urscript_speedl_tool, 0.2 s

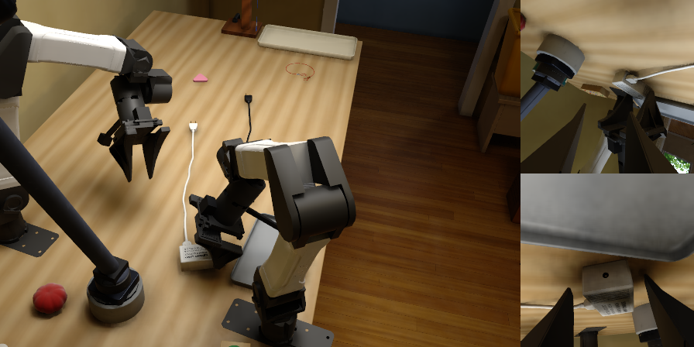R -46 807 703, -52 84 -11, 20 0 -98, 75. L -214 713 819, 32 59 -74, 80 26 55, 44. Camera 833, 3 65 76, 100 -5 0

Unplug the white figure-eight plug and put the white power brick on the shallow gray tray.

speedl(in_tool([0.017, -0.003, 0.046, 0.02, -0.01, -0.02]), a=5) # right
rq_move(81) # right
speedl(in_tool([-0.024, 0.001, 0.026, 0.05, -0.06, 0.11]), a=5) # left
rq_move(105) # left
